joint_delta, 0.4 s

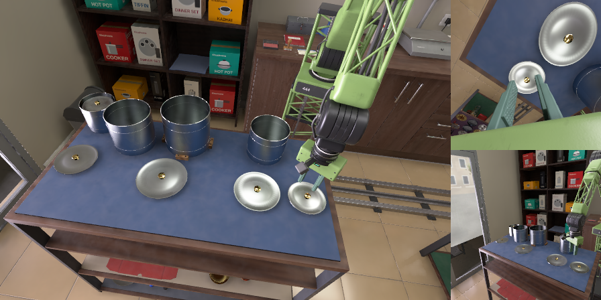R joints -3 39 109 0 32 20, 813 38 1040, 0 0 -100, -30 -95 0, 34. Torso joints 755. Base. Camera 1305 -52 1610, -65 -24 -72, -40 91 6

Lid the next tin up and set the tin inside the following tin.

R480533567501400519500 B500500500
